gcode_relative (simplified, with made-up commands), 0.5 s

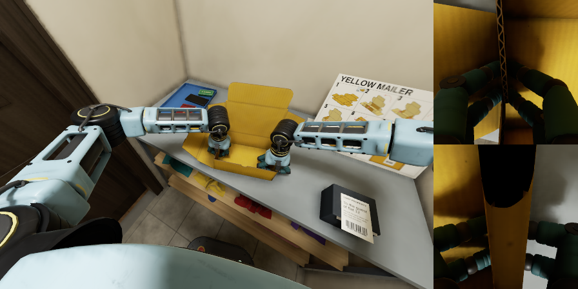R 459 -142 820, 0 -13 -99, 0 -99 13, 5, tips 18 -18 107, 19 4 105, -19 4 105, -19 -17 105. L 488 92 843, 19 0 -98, 2 -100 0, 0, tips 19 7 131, 19 -9 131, -19 -10 131, -19 5 131. Base. Head 14 52. Camera 123 19 1360, 60 14 -79, 23 -97 0

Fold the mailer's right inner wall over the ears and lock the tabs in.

T1 G91 G1 X0.4 Y0.0 Z-0.2 A0.0 B0.0 C0.0 S0.0
T2 G91 G1 X-16.0 Y2.5 Z83.8 A-6.5 B4.4 C-1.4 S13.5
T2 M100 (thumb) 0.0 8.8 0.8
T2 M100 (index) 0.0 -10.1 1.6
T2 M100 (middle) 0.0 -9.7 1.4
T2 M100 (ring) 0.0 12.2 1.4
